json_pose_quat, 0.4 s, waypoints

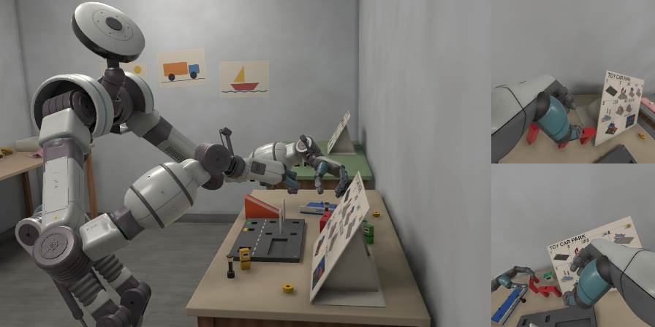R 706 -188 252, 21 78 -58, 97 -26 1, 50, tips 22 23 153, 30 93 154, 6 93 154. L 852 115 156, -14 -81 -58, -98 17 -1, 40, tips 22 -29 153, 30 -88 155, 6 -88 154. Base. Camera 849 -1588 601, -17 97 -20, 99 16 -4
{"right": {"position": [0.706, -0.188, 0.252], "rotation": [0.275, -0.706, -0.542, -0.363], "gripper": 0.050, "thumb": [0.022, 0.023, 0.153], "index": [0.030, 0.093, 0.154], "middle": [0.006, 0.093, 0.154]}, "left": {"position": [0.852, 0.115, 0.156], "rotation": [0.351, 0.570, -0.681, 0.298], "gripper": 0.040, "thumb": [0.022, -0.029, 0.153], "index": [0.030, -0.088, 0.155], "middle": [0.006, -0.088, 0.154]}, "base": [0.000, 0.000, 0.000]}

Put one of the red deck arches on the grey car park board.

{"right": {"index": [0.030, 0.093, 0.155], "middle": [0.006, 0.093, 0.155]}, "left": {"position": [0.851, 0.104, 0.091], "rotation": [0.349, 0.574, -0.679, 0.296], "thumb": [0.022, -0.030, 0.153], "index": [0.030, -0.086, 0.155], "middle": [0.006, -0.087, 0.154]}}
